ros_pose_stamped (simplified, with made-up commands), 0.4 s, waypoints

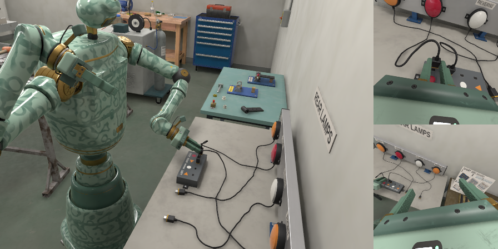R 336 -376 515, 86 12 -50, 36 -83 42, 110. L 500 70 82, 90 0 -43, 0 -100 -1, 20. Base. Camera 670 -962 792, -19 85 -49, 97 25 6
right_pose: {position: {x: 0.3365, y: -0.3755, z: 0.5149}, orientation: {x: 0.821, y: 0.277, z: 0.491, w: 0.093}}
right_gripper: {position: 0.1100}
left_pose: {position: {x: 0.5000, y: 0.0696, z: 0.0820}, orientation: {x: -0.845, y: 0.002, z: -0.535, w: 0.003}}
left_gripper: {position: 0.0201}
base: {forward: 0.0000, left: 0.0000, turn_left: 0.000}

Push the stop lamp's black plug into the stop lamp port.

right_pose: {position: {x: 0.3366, y: -0.3755, z: 0.5149}, orientation: {x: 0.821, y: 0.277, z: 0.492, w: 0.093}}
left_pose: {position: {x: 0.4999, y: 0.0691, z: 0.0633}, orientation: {x: -0.845, y: 0.002, z: -0.534, w: 0.003}}
left_gripper: {position: 0.0010}
base: {forward: -0.0001, left: 0.0002, turn_left: 0.000}
